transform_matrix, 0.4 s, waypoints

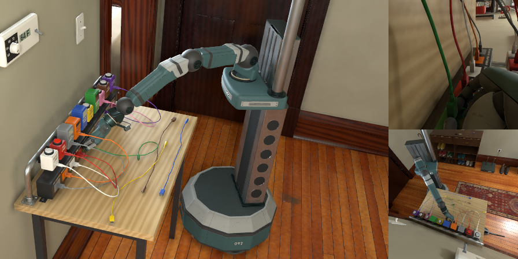R 817 361 30, 66 -24 -71, 33 94 -1, 5, tips 18 32 104, 18 62 106, 6 44 70. Base. Camera 768 1991 1216, -20 -81 -55, -98 17 11
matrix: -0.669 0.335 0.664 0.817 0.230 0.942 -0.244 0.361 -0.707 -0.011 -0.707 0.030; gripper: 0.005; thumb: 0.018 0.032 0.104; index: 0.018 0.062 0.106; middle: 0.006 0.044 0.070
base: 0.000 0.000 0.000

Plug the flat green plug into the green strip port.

matrix: -0.669 0.335 0.664 0.814 0.229 0.942 -0.245 0.362 -0.707 -0.012 -0.707 0.030; gripper: 0.014; thumb: 0.017 0.026 0.107; index: 0.018 0.066 0.108; middle: 0.006 0.043 0.075
